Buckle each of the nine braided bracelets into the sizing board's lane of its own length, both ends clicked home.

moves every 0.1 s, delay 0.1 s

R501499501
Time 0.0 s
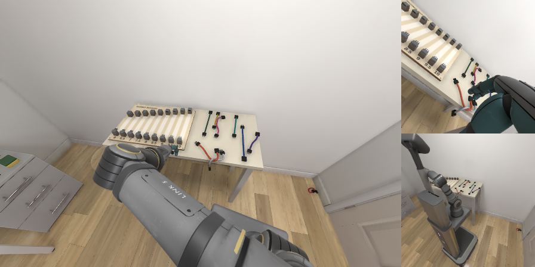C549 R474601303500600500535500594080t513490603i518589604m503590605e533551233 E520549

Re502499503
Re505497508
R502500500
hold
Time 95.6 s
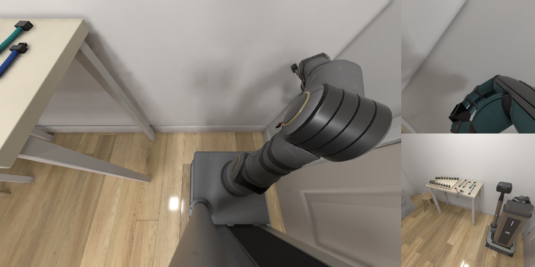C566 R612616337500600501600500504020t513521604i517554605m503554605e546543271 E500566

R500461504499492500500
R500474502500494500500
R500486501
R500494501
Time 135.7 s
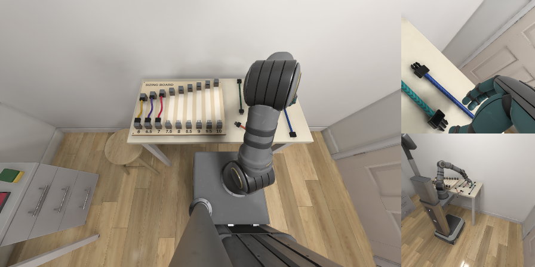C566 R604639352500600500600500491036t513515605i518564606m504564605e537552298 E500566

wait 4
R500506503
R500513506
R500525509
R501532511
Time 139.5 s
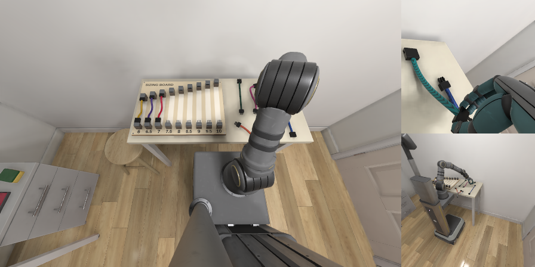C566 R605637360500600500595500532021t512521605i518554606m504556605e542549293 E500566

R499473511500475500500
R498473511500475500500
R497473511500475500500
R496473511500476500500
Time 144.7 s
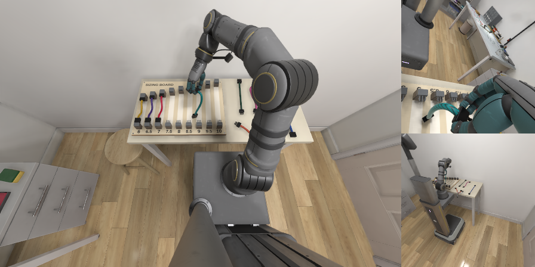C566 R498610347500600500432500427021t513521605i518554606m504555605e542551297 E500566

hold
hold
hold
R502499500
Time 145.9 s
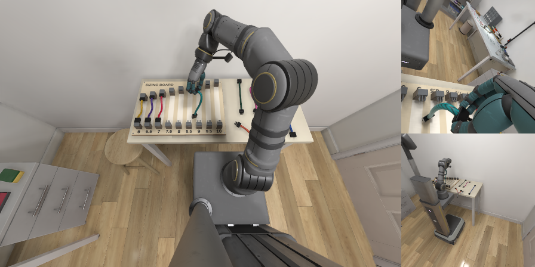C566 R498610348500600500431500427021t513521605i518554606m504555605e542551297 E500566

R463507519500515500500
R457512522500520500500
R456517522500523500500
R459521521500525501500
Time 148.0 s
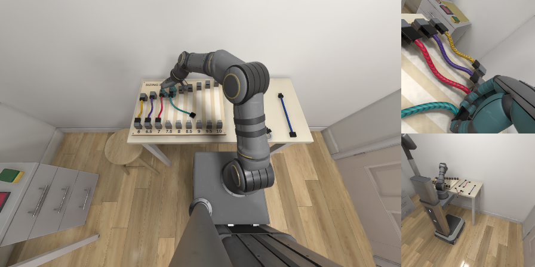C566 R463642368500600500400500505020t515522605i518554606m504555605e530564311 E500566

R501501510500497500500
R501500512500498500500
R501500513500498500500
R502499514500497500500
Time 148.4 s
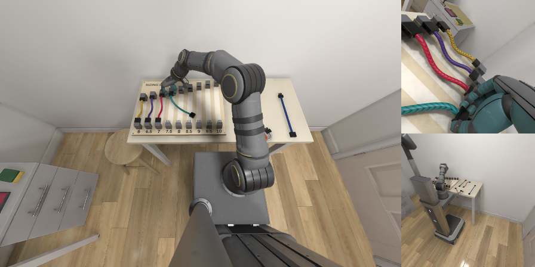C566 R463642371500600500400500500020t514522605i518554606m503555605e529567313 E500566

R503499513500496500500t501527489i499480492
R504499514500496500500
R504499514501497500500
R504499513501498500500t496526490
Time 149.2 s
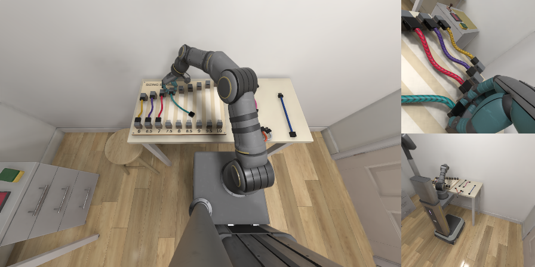C566 R463642376500600499400500492019t520523604i521556606m503555605e528572318 E500566

R503499504
R501499501
R501499499
R500499497
hold
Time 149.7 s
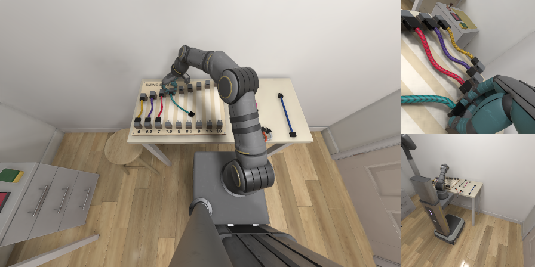C566 R463642375500600500400500493019t520523604i520556606m503555605e528571317 E500566

hold
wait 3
R500499499
Rt499526490
hold
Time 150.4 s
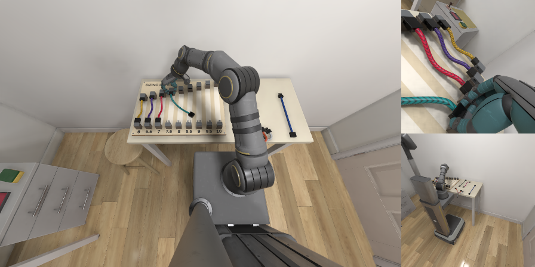C566 R463642374500600500400500493019t518523604i520555606m503555605e528571316 E500566

hold
Rt500514496i498490497m500496499
R500499499t500501500i500501500m500501500
Rt500499500
R500499499t500499500i501502500m500502500
Rt500499500i501502500m500502500
Rt500499500i500503500m500503500
Rt501497499i500504500m500503500
Rm500502500
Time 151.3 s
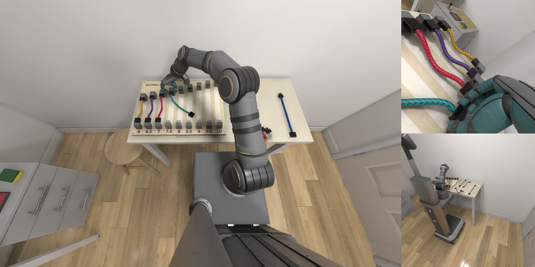C566 R463642374500600500400500493026t518519605i520558606m503557605e528570316 E500566

Rm500502500
Rt500499500
R501498500500499500500t497497500i499503499m500506500
R501495500500497500500t496498501m501507501
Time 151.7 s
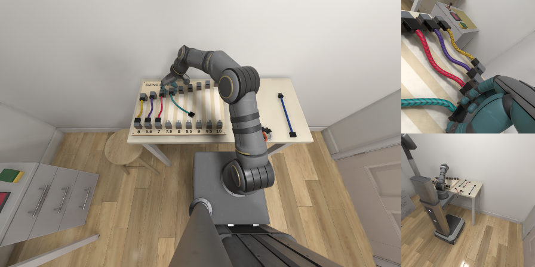C566 R463642374500600500400500493031t518516604i520562606m503559604e528570316 E500566

R502491499500494500500t496499501i498502500m501507501
R503487496500489500500t497500500m500502500
R507485493500485500500m500499500
R510485489500481500500
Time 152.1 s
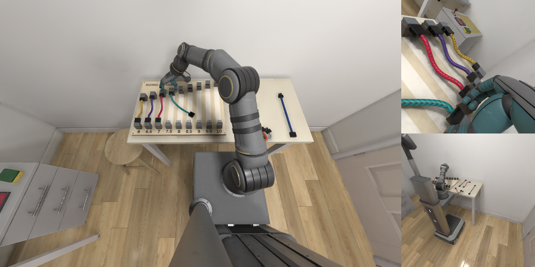C566 R463640374500600500401500487037t514515605i518564606m504566605e528571316 E500566

R514487485500479500500t499500500
R517489481500478500500
R520492477500477500500
R523495474499477500500
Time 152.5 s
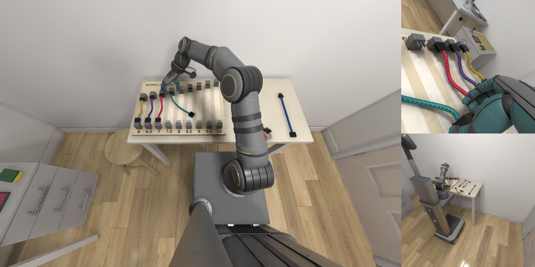C566 R467635369500600501407500464036t513515604i518564606m503564605e530570316 E500566

R526497472499477500500
R527499470499478500500
R528500468500478500500
R528502468500478500500
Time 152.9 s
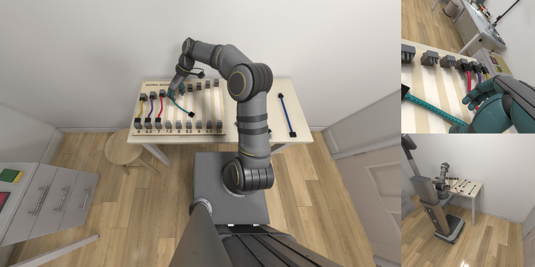C566 R476634358500600500421500438036t513515604i518564606m503564605e533566314 E500566

R527503470500479499500
R525503473499482499500
R521503477499485499500
R515502483499490500500
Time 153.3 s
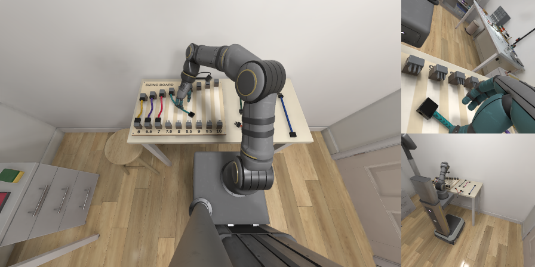C566 R485635348500600501438500421036t513515604i518564606m503564605e537561309 E500566

R510501490500494500500
R505500495500497500500
hold
hold
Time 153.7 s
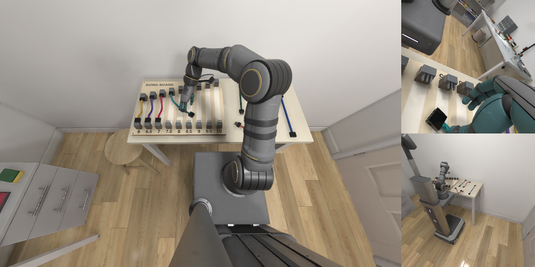C566 R488636344500600500444500417036t513515604i518564606m503564605e538559307 E500566

hold
hold
hold
R501500501
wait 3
R502506500
R504513498
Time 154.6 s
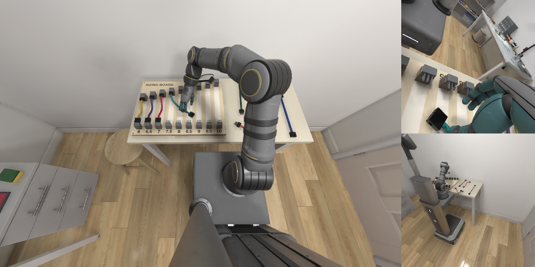C566 R488636345500600500445500417036t513515604i518564606m503564605e538559307 E500566

R507525497
R508532496
R507531497
R504524498
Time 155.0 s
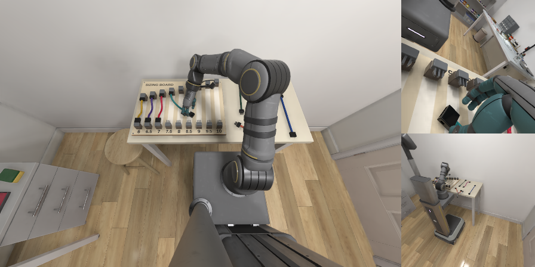C566 R490644344500600500445500417036t513515604i518564606m503564605e539560309 E500566

R502513499
hold
hold
R501500500t500502500i500496500m500497500
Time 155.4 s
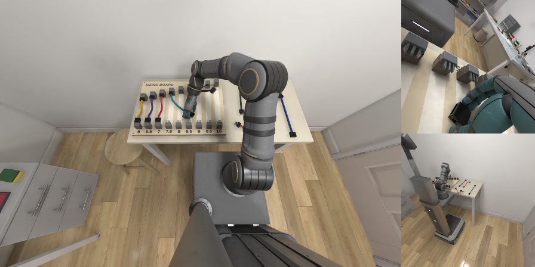C566 R490649343500600500444500417036t513515604i518564606m503564605e539562311 E500566

Rt500505500i500494500m500495500
Rm500495500
Rt500504500i500493500m500495500
Rt500504500i500493499m500495500
Rt500504500i500493499m500495500
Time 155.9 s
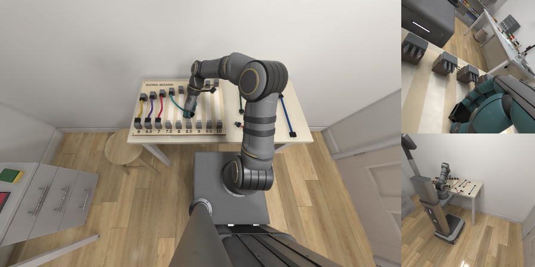C566 R490649343500600500444500417025t513520604i518558606m504558605e539562311 E500566

Rt500499500i500498500m500495500
Rt500504499i500496499m500499499
Rt501512497i500492498m500498499
Rt501520494i499488496m500496498
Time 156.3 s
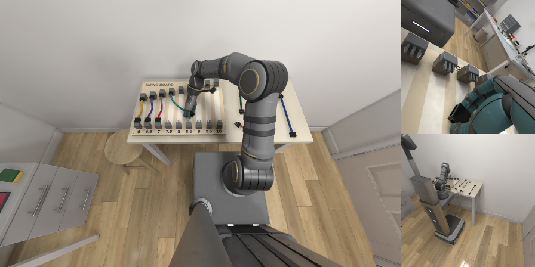C566 R490649343500600500444500417023t513520605i518555606m503555605e539562311 E500566

Rt501520494i499488496m500495498
Ri499487496m500494498
hold
hold
R500496500500503500500
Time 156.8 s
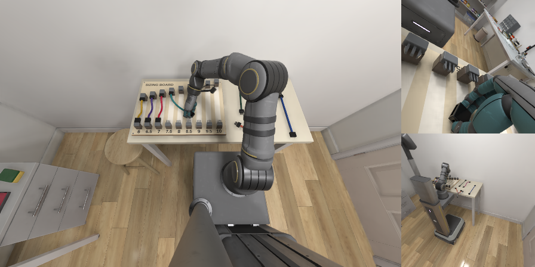C566 R490649343500600500444500417021t512522604i518555605m503556605e539562311 E500566

R499492500500505500500
R497487500500510500500
R495484500500515501500
R492484499500520501500e500486484
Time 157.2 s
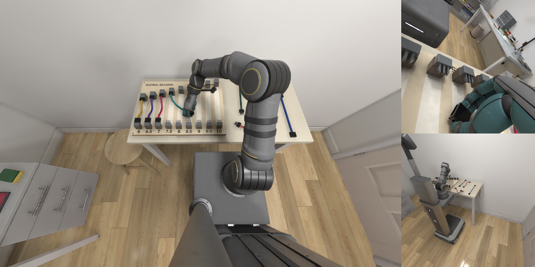C566 R490646343500600500439500421021t512522604i518555605m503555605e540561309 E500566

R489485498500523501500
R486489496500523500500
R483491495500524500500
R480495494500524501500
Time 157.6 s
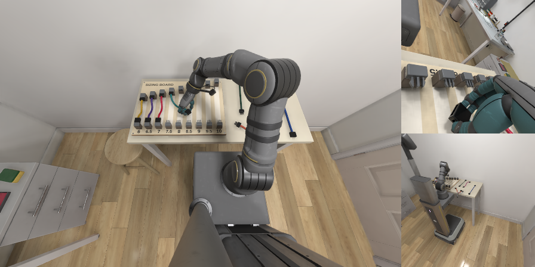C566 R486642342500600500420500440021t512522604i518555605m503555605e540556304 E500566

R477496493499524501500
R474499492500523501500
R472500491500523501500
R470502491500524501500
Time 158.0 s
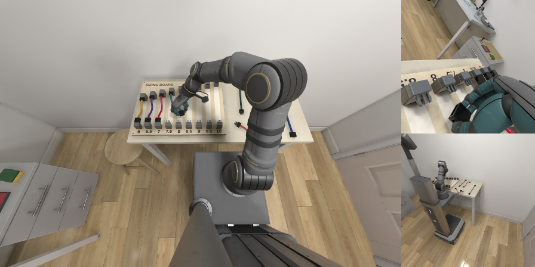C566 R479641340499600500408499461021t512522604i518555605m503555605e539552298 E500566

R470503491500524501500
R472503492500521500500
R475503493500518500500
R481501495500514500500
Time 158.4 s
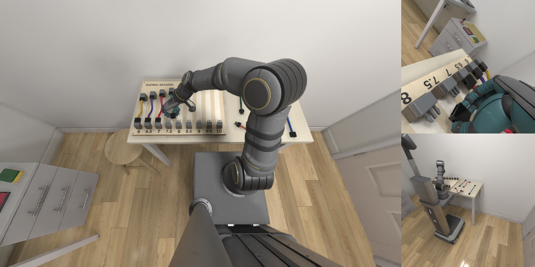C566 R467642337499600500400499490021t512522604i518555605m503555605e536550295 E500566

R487501497500510501500
R494500498t503519495
hold
hold
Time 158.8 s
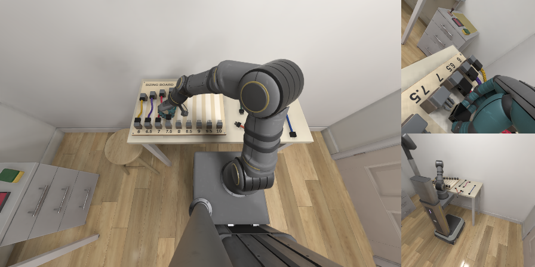C566 R463642336499600500400499502021t513522604i518555605m503555605e534550293 E500566

hold
R501500499500499500500t502522492i499484494m500493497
R501500497499498499500t502525490i499482493m501491496
R501500495499497499500t502526490
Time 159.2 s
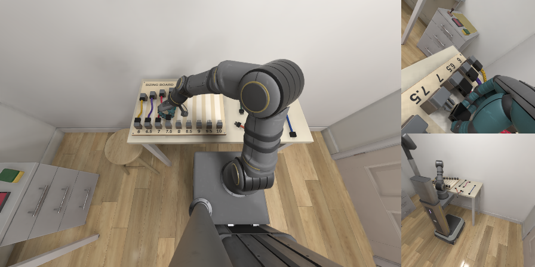C566 R463642336498600500400498501020t513522604i517555605m503555605e534550293 E500566

R501500492
R501500490m500492497
R502499489
R502499489500502500500
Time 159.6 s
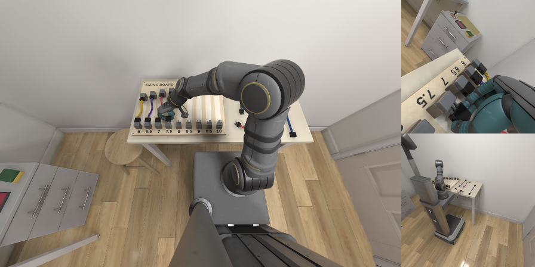C566 R463643333499600500400499499020t513522604i516555605m504555605e534549292 E500566

R503499489500503500500
R503500489500504500500
R503500487499504500500
R504500486499504500500
